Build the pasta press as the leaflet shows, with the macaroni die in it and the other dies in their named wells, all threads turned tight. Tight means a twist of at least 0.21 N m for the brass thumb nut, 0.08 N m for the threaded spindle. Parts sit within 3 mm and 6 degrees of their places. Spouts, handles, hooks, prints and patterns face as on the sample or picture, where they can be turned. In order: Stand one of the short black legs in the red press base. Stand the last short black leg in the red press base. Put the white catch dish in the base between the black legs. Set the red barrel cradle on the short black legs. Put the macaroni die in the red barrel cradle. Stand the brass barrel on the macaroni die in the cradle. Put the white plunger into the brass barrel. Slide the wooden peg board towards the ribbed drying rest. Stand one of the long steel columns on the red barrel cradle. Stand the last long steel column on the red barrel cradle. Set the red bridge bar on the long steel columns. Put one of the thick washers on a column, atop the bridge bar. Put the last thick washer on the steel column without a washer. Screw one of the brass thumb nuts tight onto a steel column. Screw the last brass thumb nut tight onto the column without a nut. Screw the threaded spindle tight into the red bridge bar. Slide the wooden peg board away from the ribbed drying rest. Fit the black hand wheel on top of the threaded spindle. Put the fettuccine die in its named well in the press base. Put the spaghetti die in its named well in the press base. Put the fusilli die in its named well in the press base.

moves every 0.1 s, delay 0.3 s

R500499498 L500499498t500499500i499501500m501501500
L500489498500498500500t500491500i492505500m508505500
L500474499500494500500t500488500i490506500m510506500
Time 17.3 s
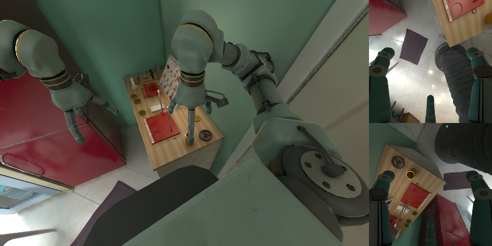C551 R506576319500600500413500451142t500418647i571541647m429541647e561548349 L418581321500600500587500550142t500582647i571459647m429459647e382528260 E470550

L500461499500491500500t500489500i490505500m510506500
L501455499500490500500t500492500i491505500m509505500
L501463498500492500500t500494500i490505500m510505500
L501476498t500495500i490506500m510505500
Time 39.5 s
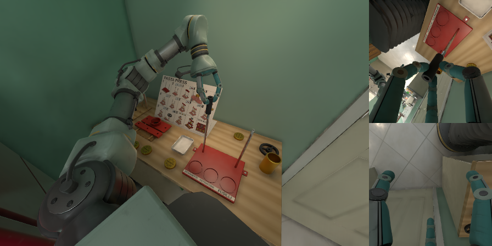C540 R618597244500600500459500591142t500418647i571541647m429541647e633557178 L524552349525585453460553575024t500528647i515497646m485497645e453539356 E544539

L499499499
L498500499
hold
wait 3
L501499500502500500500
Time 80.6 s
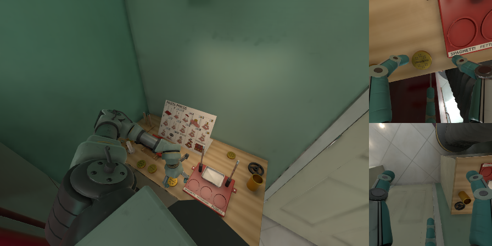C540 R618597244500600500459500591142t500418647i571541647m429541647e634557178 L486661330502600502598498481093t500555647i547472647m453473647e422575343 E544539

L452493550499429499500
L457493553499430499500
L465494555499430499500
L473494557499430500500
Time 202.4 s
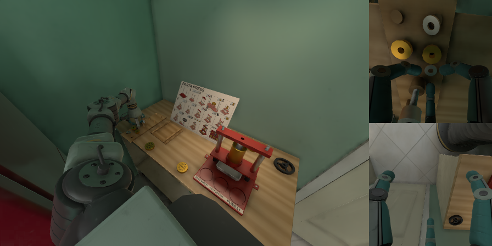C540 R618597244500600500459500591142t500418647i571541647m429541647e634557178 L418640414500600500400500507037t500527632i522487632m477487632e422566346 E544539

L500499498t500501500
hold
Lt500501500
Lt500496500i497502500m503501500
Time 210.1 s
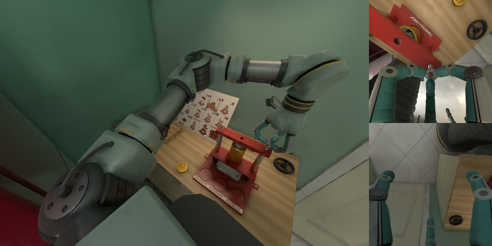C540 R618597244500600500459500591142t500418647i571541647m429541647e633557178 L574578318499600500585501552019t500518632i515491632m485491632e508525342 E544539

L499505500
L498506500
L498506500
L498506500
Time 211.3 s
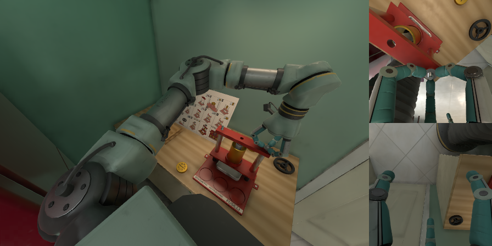C540 R618597244500600500459500591142t500418647i571541647m429541647e633557178 L574584318499600500585501552019t500518632i515491632m485491632e508529343 E544539

L499500499
hold
hold
hold
Lt500496498i495504496m504503497
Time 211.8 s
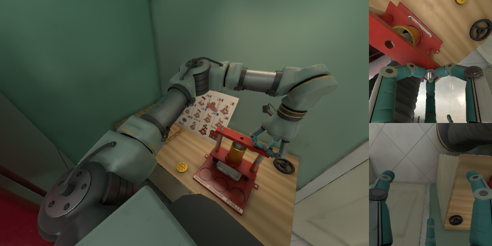C540 R618597244500600500459500591142t500418647i571541647m429541647e633557178 L574585318499600500585501552019t500519632i515491632m485491632e508530343 E544539

Lt500499499i498501499m501501499
Lt500501500i501500500m499500500
Lt500502500i502499500m498499500
Lt500504500i503498500m497498500
L498499500t500504500i504497500m496497500
Lm496498500
hold
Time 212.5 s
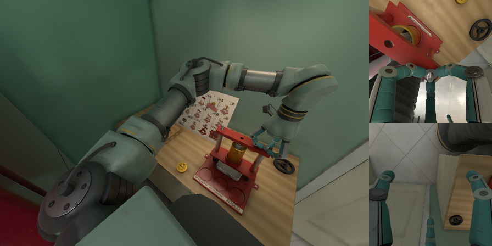C540 R618597244500600500459500591142t500418647i571541647m429541647e633557178 L574585317499600500585501552022t500520632i516491632m484491632e509530343 E544539

L498496500
L498482500i501500501m499499501
L494469502500499500500
L474466510500492499500
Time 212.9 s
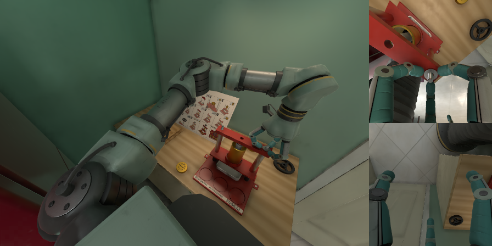C540 R618597244500600500459500591142t500418647i571541647m429541647e633557178 L574585318499600500585501552030t500523632i519489632m480489632e509530343 E544539

L450472520500483499500
L430482528500476498500
L420489533499473498500
L417496537499473499500
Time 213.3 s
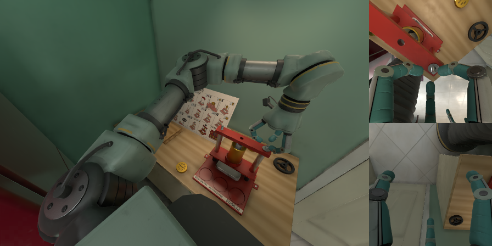C540 R617597244500600500459500591142t500418647i571541647m429541647e633557179 L570577319500600500583500555031t500523632i520489633m480488633e506525343 E544539

L418500539499474499500
L420504542499476499500
L423508546499475499500
L426514550498469499500
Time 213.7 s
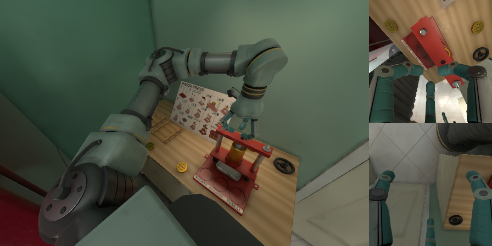C540 R618597244500600500459500591142t500418647i571541647m429541647e633557178 L547574330502600499564499577031t500523632i520489633m480488633e483525352 E544539

L430518554498462499500
L433523557498461499500
L437525559498463499500
L438526560498466499500
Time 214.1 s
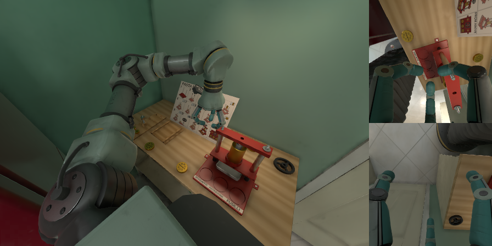C540 R618597244500600500459500591142t500418647i571541647m429541647e633557178 L523577345504600499538499592031t500523632i520489633m480488633e455530355 E544539

L439527561498468499500
L439527561498469499500
L439527561498469499500
L439527561498469499500
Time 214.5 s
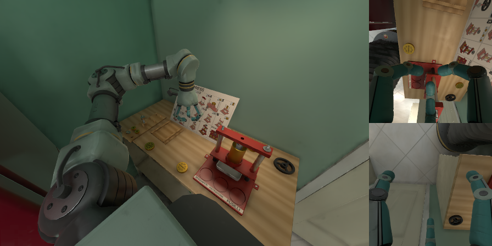C540 R618597244500600500459500591142t500418647i571541647m429541647e634557178 L503585364507600498498502600031t500523632i520489633m480488633e434539351 E544539

L438527559498467499500
L435528556497464499500
L432528551496461499500
L428529543497461502500
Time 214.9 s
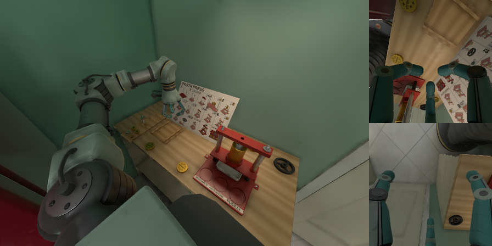C540 R618597244500600500459500591142t500418647i571541647m429541647e634557178 L484594384509600497465506593031t500523632i520489633m480488633e422545347 E544539

L424529534498462506500
L421530522498464510500
L419529512499465513500
L417529501500466514500
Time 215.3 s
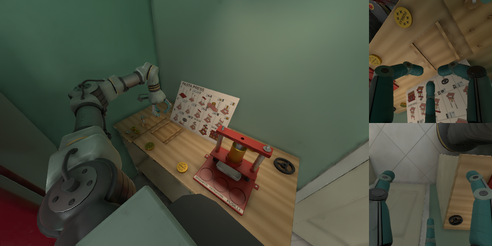C540 R618597244500600500459500591142t500418647i571541647m429541647e634557178 L463604400510599497430510571031t500523632i520489633m480488633e417549344 E544539

L417528493501466514500
L417528487502465514500
L418527484503464515500
L422528483505464515500
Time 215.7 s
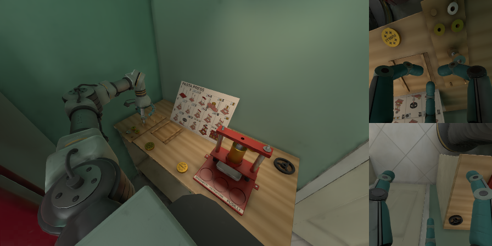C540 R618597244500600500459500591142t500418647i571541647m429541647e634557178 L437614404499600497408500539031t500523632i520489633m480488633e412551341 E544539

L430529484505466514500
L449533488504476510500
L468533492503486506500
L484525495
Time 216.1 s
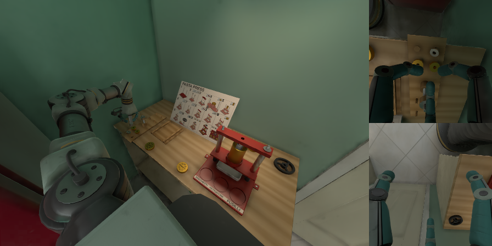C540 R618597244500600500459500591142t500418647i571541647m429541647e634557178 L411624400484599497401484500031t500523632i520489633m480488633e405553335 E544539

hold
hold
L500500499
hold
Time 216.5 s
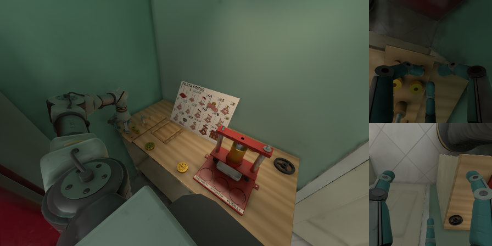C540 R618597244500600500459500591142t500418647i571541647m429541647e634557178 L400633398478597496404477483031t500523632i520489633m480488633e403554333 E544539

hold
L500503497500502500500t500496501i496502500m504502500
L500508495500504500500t500495501i495502500m505503500
L500512495t500499500i499500499m501501499
L500512497500503500500t500498498i496502498m503502498
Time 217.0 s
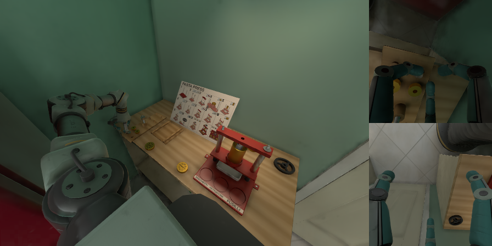C540 R618597244500600500459500591142t500418647i571541647m429541647e634557178 L400634398478597497404477483031t500523632i520489633m480488633e403554333 E544539

L501510498t500498500i499501500m501501500
L503508499t500498499i497502499m503502499
L505505499t500497499i496503498m505503498
L507502500t500501500i500500501m500500501
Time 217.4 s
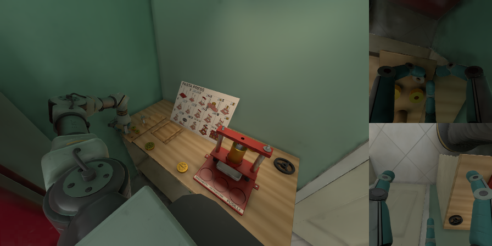C540 R618597244500600500459500591142t500418647i571541647m429541647e634557178 L400638397477597497404477487023t500520632i516490632m483490632e403554333 E544539

L508499500t500500501i501499501m499499501
L509498500
L509499500i502498502
L508499500m498498501
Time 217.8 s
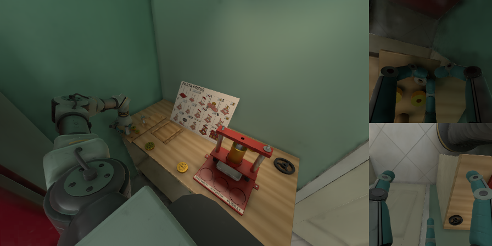C540 R618597244500600500459500591142t500418647i571541647m429541647e634557178 L401640397477597497403477487017t500518632i514493631m486493631e404555334 E544539

Lm498498502
hold
L502498499i500500499
hold
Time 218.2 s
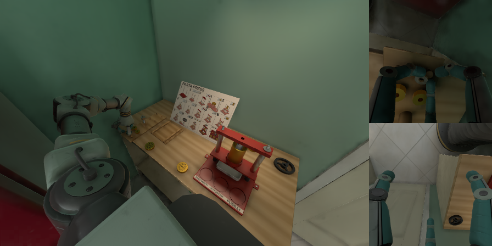C540 R618597244500600500459500591142t500418647i571541647m429541647e634557178 L404640397477597497403477487020t500518633i516491633m485492632e405555335 E544539

Lm501500500
Lm501501499
hold
hold
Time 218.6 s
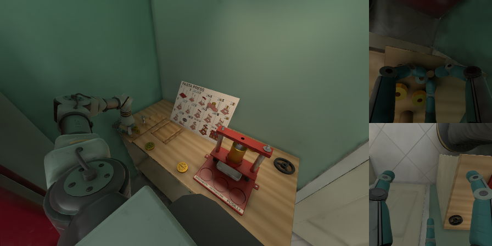C540 R618597244500600500459500591142t500418647i571541647m429541647e634557178 L404640397478597497403477487021t500518633i516491632m483490634e405555335 E544539

L500498498
L501498497
hold
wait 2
L501483499t500502500i502499501m499499500
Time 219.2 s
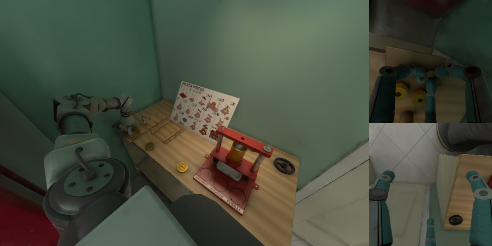C540 R618597244500600500459500591142t500418647i571541647m429541647e634557178 L405640397477597497403477487020t500518633i516491632m484491633e405555335 E544539

L501470499499503499500t500510500i508495501m492495500
L504465500497519493500
L507471500495538487500
L510482501495553482500
L510492501497556481500
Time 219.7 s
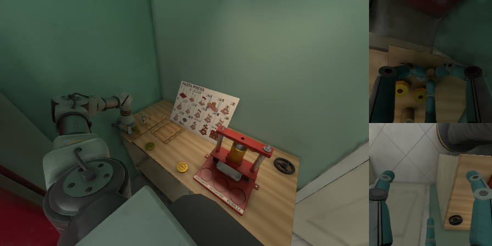C540 R618597244500600500459500591142t500418647i571541647m429541647e634557178 L405637397478597497403477488025t500521633i517490633m483490633e404554334 E544539

L509507501499543485500
L505518500
L503519499i500500499
L501511499501504499500
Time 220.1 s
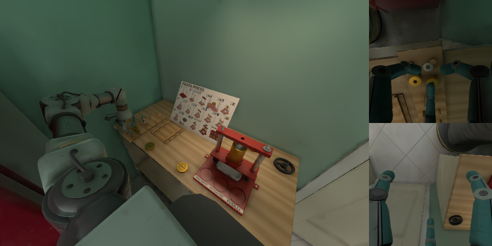C540 R618597244500600500459500591142t500418647i571541647m429541647e634557178 L408630398493600499406494534039t500528633i523486633m476486633e401553331 E544539

hold
hold
L500499498500500500500
hold
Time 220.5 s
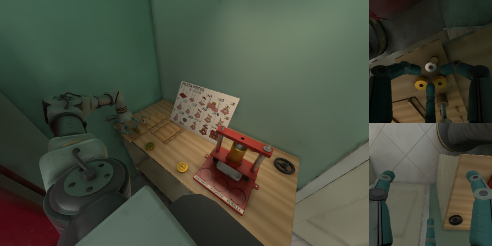C540 R618597244500600500459500591142t500418647i571541647m429541647e634557178 L409636398500600500415500553039t500528633i523486633m476486633e401553332 E544539

L500500499t500499500m501500500
L501506499t500497499i497502499m504502498
L501513499t500498500i499501500m502501500
L500517499t500498499i498502499m503502499
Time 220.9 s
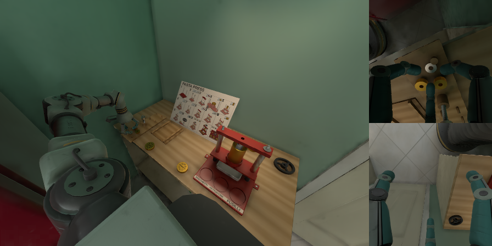C540 R618597244500600500459500591142t500418647i571541647m429541647e634557178 L409636398500600500416500554039t500528633i523486632m476486633e401553332 E544539

L500517499t500501500i501500500m499500500
L499511499t500500501i500500501m499500500
Lt500500501m499499501
hold
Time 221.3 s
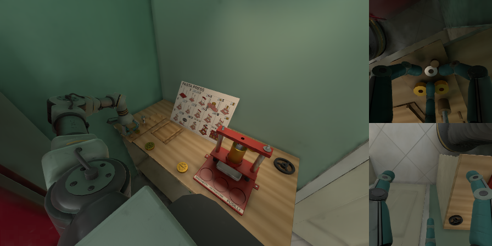C540 R618597244500600500459500591142t500418647i571541647m429541647e634557178 L410640398500600500416500554034t500526632i522487632m479488632e402554333 E544539

hold
hold
Lt500491500i493504500m507504500
Lt500499499i499501499m501501499
Lt500497499i496502498m504502498
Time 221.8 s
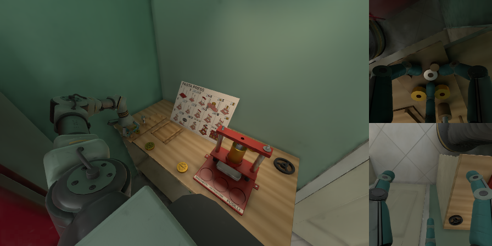C540 R618597244500600500459500591142t500418647i571541647m429541647e634557178 L409642398500600500416500554035t500526633i522487632m478487633e403555334 E544539

Lt500498497i495503496m505503496
L501491498t500497499i496503498m505502498
L503475497t500498499i498501499m502501499
L514462493500503500500i499500500m501500500
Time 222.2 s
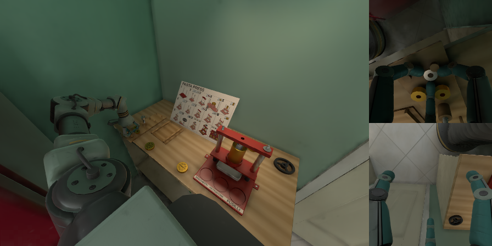C540 R618597244500600500459500591142t500418647i571541647m429541647e634557178 L409643398500600500416500554027t500522631i518489631m481489631e403555334 E544539

L522461489500506500500t500496499i496502499m504502499
L520473491
L512486494t500498502i500500503m500501503
Lt500498503i500500504m500501504
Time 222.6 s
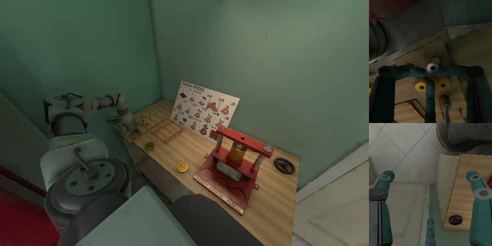C540 R618597244500600500459500591142t500418647i571541647m429541647e634557178 L412636397500600500417500555020t500519630i515491630m485491630e401554332 E544539

Lt500498502i500500503m500500503
Lt500499500i498501500m502501500
Lt500502500i502499500m498499500
L492497502500498500500t500511500i510495500m490494500
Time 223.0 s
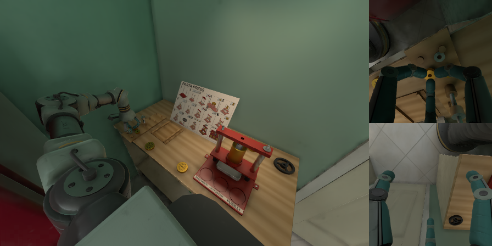C540 R618597244500600500459500591142t500418647i571541647m429541647e634557178 L416631396500600500419500558015t500516632i513492632m487493632e399552330 E544539

L481496507501495500500t500512501i511494501m489493501
L478503508501495500500
L483514506501496500500t500504500
L491517503m498499500
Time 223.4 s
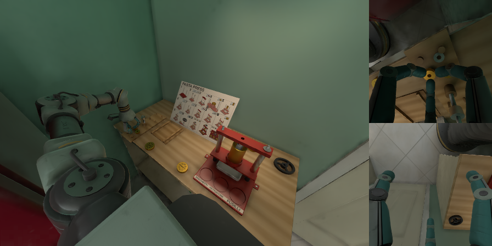C540 R618597244500600500459500591142t500418647i571541647m429541647e634557178 L415631396500600499418500558024t500521632i517490632m483490632e399552330 E544539

L496512501
hold
hold
hold
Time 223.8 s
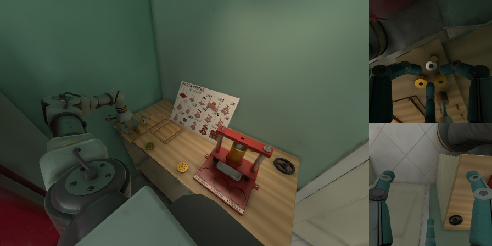C540 R618597244500600500459500591142t500418647i571541647m429541647e634557178 L410635398500600500416500554038t500527633i523487633m477486633e401553331 E544539

L500506498t500498500i499501499m502501499
L501514499t500497499i497502498m503502498
L501518499t500499500i499500500m500501500
L500517499t500498499i497501499m502502499
L499511498t500500501i500499501m500500501
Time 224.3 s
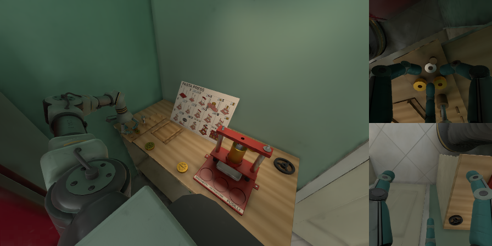C540 R618597244500600500459500591142t500418647i571541647m429541647e634557178 L409636398500600500416500554038t500527632i523487633m477486633e401554332 E544539

hold
L500501498
hold
Li502500500
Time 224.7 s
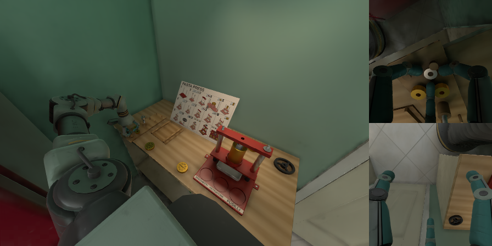C540 R618597244500600500459500591142t500418647i571541647m429541647e634557178 L409642398500600500416500554033t500525632i521488632m478488632e403555333 E544539

hold
Lt500496500i497502500m503502500
L500499500t500488500i490505500m510506500
L500499501
Lt500501500i499500500m501500500
Lt500500498i498502497m502502497
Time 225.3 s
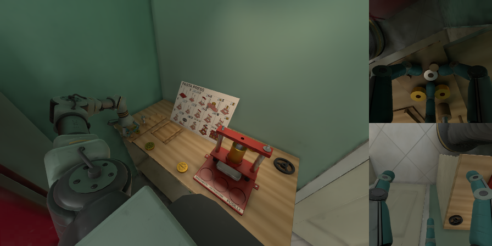C540 R618597244500600500459500591142t500418647i571541647m429541647e634557179 L409643398500600501416500554033t500525632i522488632m479488632e403555334 E544539

L500500500i497502496m503502496
Lt500497499i496503498
Li497502499m503502499
hold
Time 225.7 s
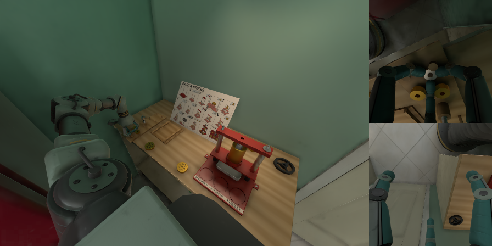C540 R618597244500600500459500591142t500418647i571541647m429541647e634557179 L409643399500600500416500554022t500519632i516490632m484491632e404555334 E544539

Lt500497498i496502498m504503498
hold
hold
L502484498
L506468496500501500500t500497499i495503498m505503498
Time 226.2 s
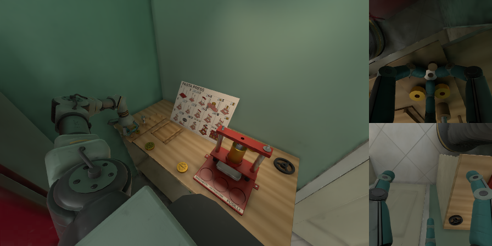C540 R618597244500600500459500591142t500418647i571541647m429541647e634557178 L409642399500600500416500554020t500518632i516491631m485491631e404555334 E544539

L523456490500505500500
L543453481500510500500
L560456474500514501500
L569459471500516501500
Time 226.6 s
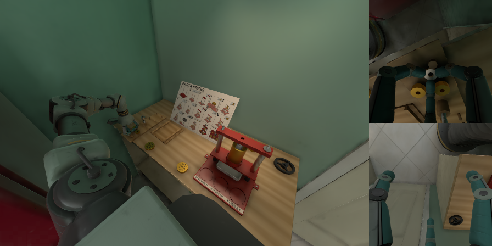C540 R618597244500600500459500591142t500418647i571541647m429541647e634557178 L410639399500600500416500554020t500518631i515491632m485491631e403554333 E544539

L573462469500517500500
L574464468500516500500
L574465468499516500500
L574465467499517500500
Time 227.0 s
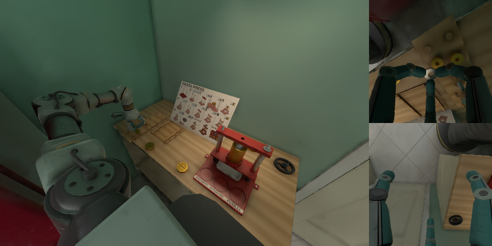C540 R618597244500600500459500591142t500418647i571541647m429541647e634557178 L426626392500600500424500565019t500518632i515491632m485491632e399551329 E544539

L575465467499518500500
L575465467500519499500
L575465468500519499500
Re501500501 L574465468500518499500e544498532
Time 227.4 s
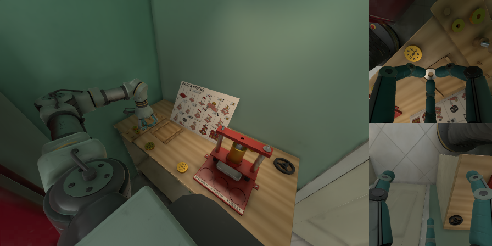C540 R618597244500600500459500591142t500418647i571541647m429541647e634557178 L449615383499600500436500577019t500518632i515491632m485491632e401551332 E544539

L574465467499518500500
L574464468500518500500i495504496
L575464467500519500500
L575464467500519500500
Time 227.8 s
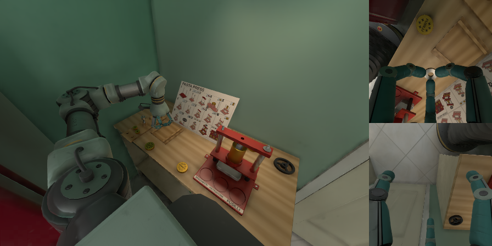C540 R618597244500600500459500591142t500418647i571541647m429541647e634557178 L473604373500600500454500589019t500518632i515491632m485491632e411552340 E544539

L575465467500518500500
L574465467499516500500
L574465468499516500500
L574465468499516499500
